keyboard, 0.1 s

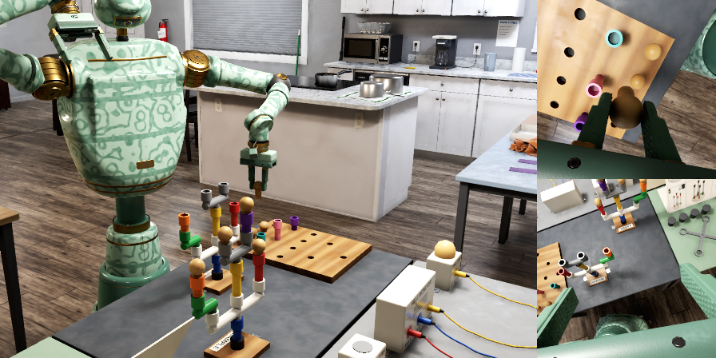R -461 141 1498, 47 78 -41, -65 0 -76, 110. L -30 581 1790, -1 100 0, -92 -1 39, 32. Base. Camera 781, 0 30 95, 100 -1 0

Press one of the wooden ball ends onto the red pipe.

L> a7 r10 s19 x10
